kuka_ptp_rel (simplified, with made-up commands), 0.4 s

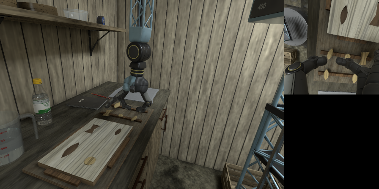R joints 19 68 1 111 11 -2 -22, 577 -161 75, 5 0 -100, 99 -13 5, 23, tips 0 -25 157, 30 124 157, 0 22 160, -30 124 157. Torso joints 925. Camera 516 498 402, 3 -94 -34, -100 -5 5

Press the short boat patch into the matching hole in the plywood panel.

PTP_REL {A1 0.50, A2 1.70, A3 0.01, A4 -1.14, A5 6.06, A6 -0.63, A7 6.18}
GRIP(23.6)
